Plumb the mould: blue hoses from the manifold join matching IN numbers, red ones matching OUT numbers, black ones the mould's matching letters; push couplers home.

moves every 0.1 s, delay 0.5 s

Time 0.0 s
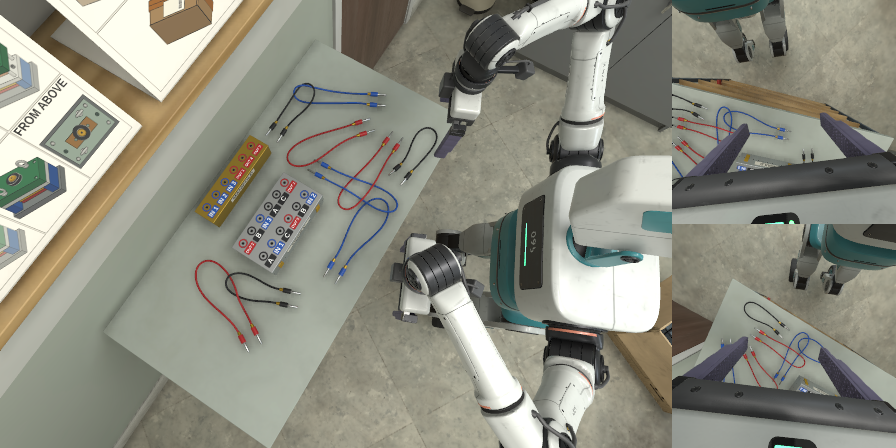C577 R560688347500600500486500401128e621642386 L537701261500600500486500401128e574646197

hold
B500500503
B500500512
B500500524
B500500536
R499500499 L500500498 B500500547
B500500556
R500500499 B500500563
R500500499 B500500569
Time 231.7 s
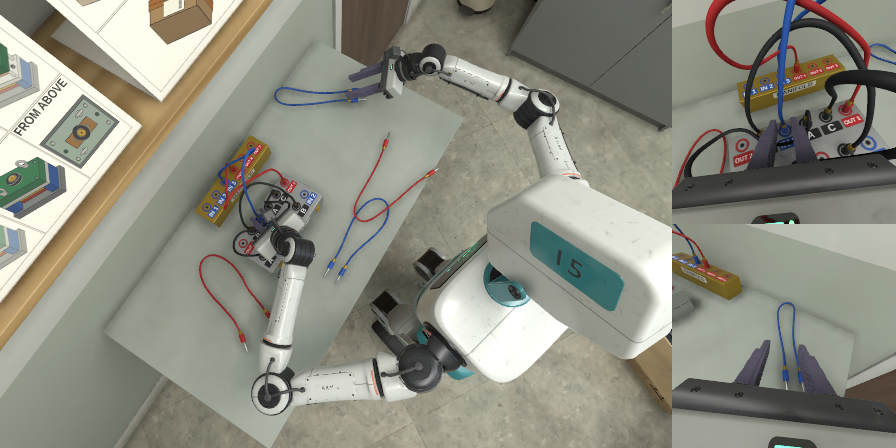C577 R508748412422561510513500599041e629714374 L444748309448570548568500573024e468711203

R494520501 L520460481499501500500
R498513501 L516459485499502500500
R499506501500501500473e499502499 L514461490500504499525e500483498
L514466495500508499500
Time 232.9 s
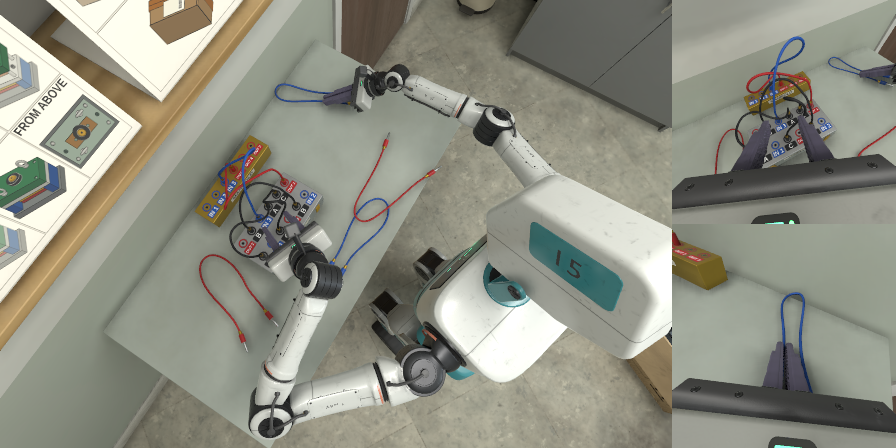C577 R489770414421561510513500599004e605722366 L465710296457570557580500560050e469697196

L514486506500516500500
L513487505500514500500
L510490504500512500500
L507493503500508500500
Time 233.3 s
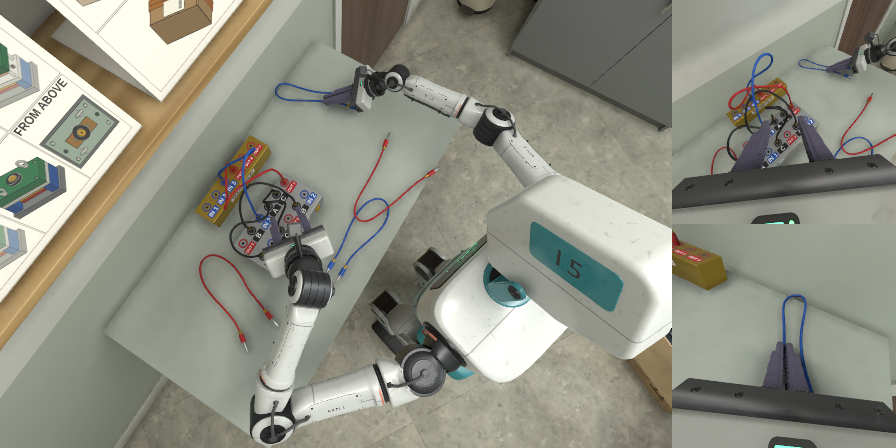C577 R489770414421561511513500599004e605722366 L472703299474571566593500537050e470696194

L504497501500504500500
L501499501
hold
hold
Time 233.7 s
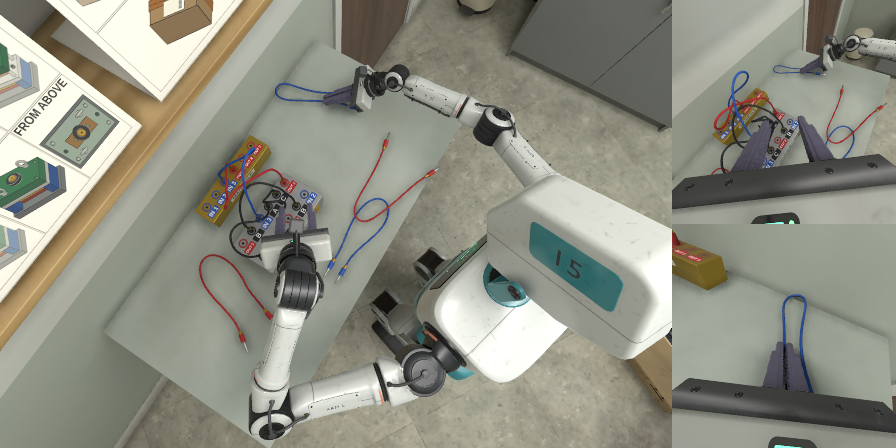C577 R489770414421561511513500599004e605722366 L478697301491571570599500513050e469696197

hold
hold
L499501500
L499503500
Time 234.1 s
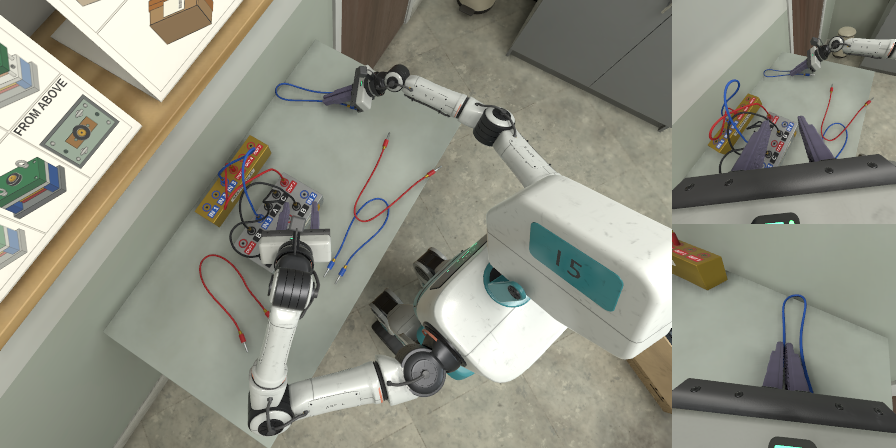C577 R489770414421561511513500599004e605722366 L480694302496571571600501505050e469695198

hold
L499501500
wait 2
R500501499
R501498499
R502492500500499500500
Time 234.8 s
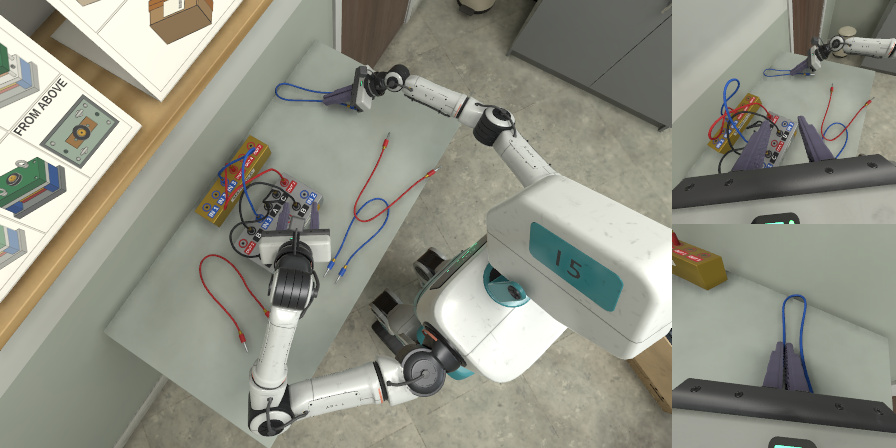C577 R489770414421561511513500599004e605722366 L480695302496571571600501505050e469696198

R503486501501499502500
R503480501
R504477501500500502500
R506472501500499503500
R508468502500499504500
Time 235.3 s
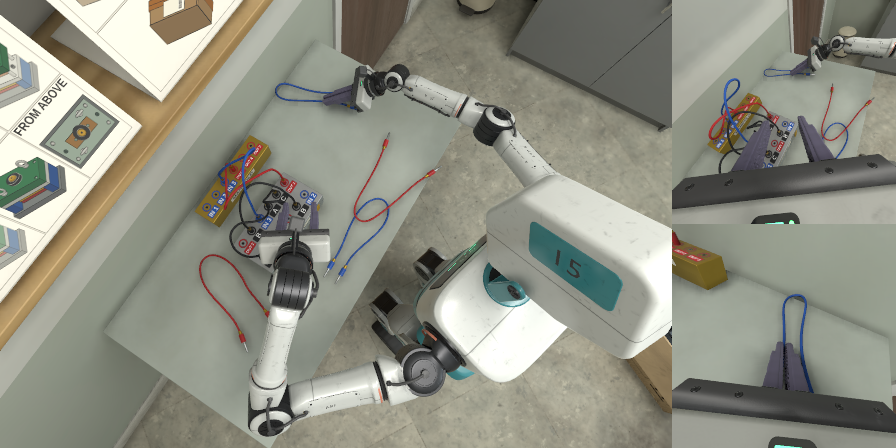C577 R489770414422562510513500599004e605722367 L480695302496571571600500505050e469696198

R509462502500499504500
R511458502500499505500
R513454503500499505500
R515451504501498506500
